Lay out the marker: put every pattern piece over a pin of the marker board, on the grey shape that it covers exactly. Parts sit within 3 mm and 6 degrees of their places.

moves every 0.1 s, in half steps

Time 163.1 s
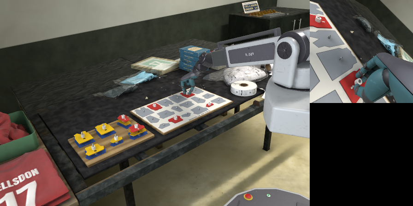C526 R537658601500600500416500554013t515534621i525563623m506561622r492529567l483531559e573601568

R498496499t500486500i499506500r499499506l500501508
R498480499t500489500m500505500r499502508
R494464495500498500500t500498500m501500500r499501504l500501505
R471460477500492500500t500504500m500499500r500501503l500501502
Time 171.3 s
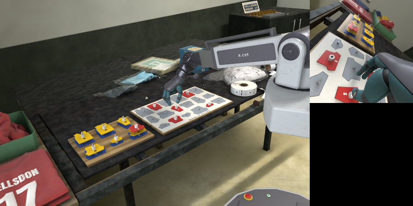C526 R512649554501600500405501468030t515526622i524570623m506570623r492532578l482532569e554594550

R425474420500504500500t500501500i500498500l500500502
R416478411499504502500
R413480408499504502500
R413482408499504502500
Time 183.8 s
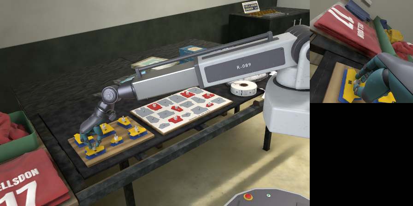C526 R426652475500600500403500476012t515533622i524560622m506561623r491532578l482532570e477597483

R499510502t500504500i500497500m500494500
R499504502t500505500i499500500m500494500
Rt500503499i499499500m500499499
Rt501508497i499497499m500498498r500499497l501500498
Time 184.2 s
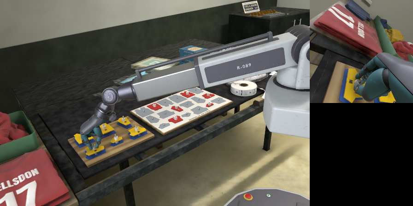C526 R426653475500600500403500476008t515536623i523559622m506558624r491532578l482532570e477598483

Rt501508496i500495499m500497497r500499496l501499496
Rt501508497m500495498r500499496
Ri499495499r500499496l501499496
Rr500499496l501500496
R501498503
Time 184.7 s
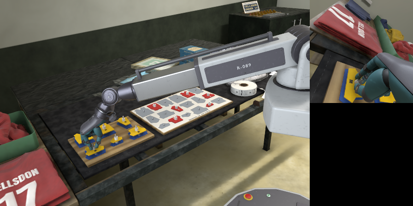C526 R426654475500600500403500476006t515536622i524558622m507557623r492530573l483531564e476598483

R501484503r500499496l501500496
R499466502
R499450502r500499496l501500497
R504442506500504500500r500499496
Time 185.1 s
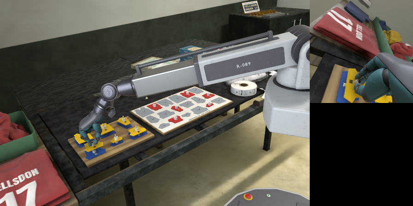C526 R426647475500600500403500476006t515536622i524558622m507557623r492529569l483531560e477593483

R517454524500520500500
R534474545498538499500
R551488569498554499500
R564496584500568500500
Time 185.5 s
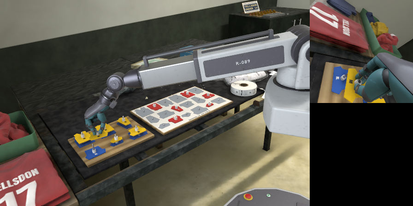C526 R433640484500600499400500502006t515536622i524558622m507557623r492528567l483531559e485587485

R571500592502574501500
R576500596503574499500
R580500598501572498500
R582500597501570498500
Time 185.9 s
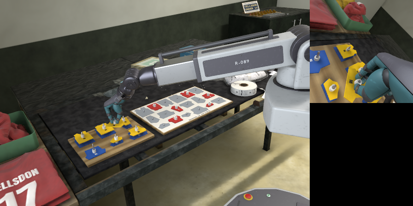C526 R447640501500600499412500547006t515536622i524558622m507557623r492528567l483531559e499586489

R588500595501568498500
R591502592503566499500
R594504591504564497500
R597506589502562496500
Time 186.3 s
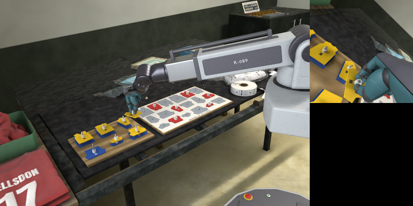C526 R466640521499600499445500584006t515536622i524558622m507557623r492528567l483531559e510586496

R600508583501560498500
R603510580501558498500
R607510578501556498500
R609510574500556496500
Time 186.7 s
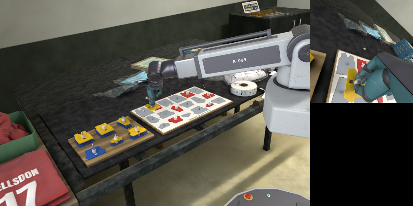C526 R491642541499600500491500600006t515536622i524558622m507557623r492528567l483531559e520587506

R611510569500556496500
R613510565501554498500
R617510562501554498500
R618512559499554497500
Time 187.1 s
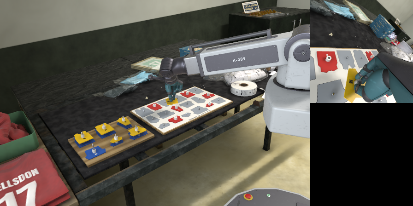C526 R512643553499600500527500596006t515536622i524558622m507557623r492528567l483531559e532588516

R619512552499554497500
R622510547500554496500
R623510543500556496500
R622512541501556498500
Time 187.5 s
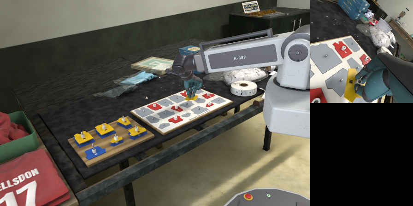C526 R541646565499600500567501575006t515536622i524558622m507557623r492528567l483531559e545589528

R624512537501558498500
R622510532499558497500
R611514527499552497500
R593518520499544497500
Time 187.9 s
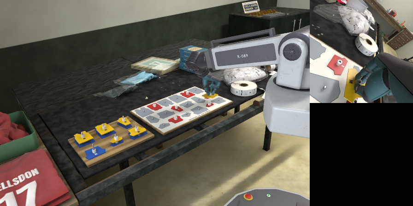C526 R567648572499600500591501542006t515536622i524558622m507557623r492528567l483531559e559591539

R563518512499530497500t500508497i500497499r500501498
R534518507499518497500
R513512504
hold
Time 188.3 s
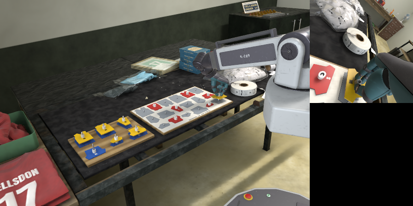C526 R576651574500600500596500527006t515536622i524558622m507557623r492529567l483531559e565594544

hold
hold
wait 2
R496502498
hold
